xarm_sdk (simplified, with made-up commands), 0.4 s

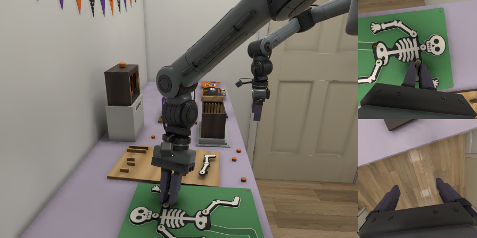R 391 27 23, 0 1 -100, 57 -82 -1, 94. L 240 695 27, -12 31 -94, 93 36 0, 15. Base. Camera -149 1039 441, 66 -65 -37, -70 -71 -1
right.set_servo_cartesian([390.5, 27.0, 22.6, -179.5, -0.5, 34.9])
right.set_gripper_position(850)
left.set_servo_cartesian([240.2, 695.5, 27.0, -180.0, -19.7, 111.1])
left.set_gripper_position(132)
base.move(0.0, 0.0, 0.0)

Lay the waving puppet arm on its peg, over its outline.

left.set_servo_cartesian([240.3, 695.5, 27.2, -180.0, -19.7, 111.1])
left.set_gripper_position(268)
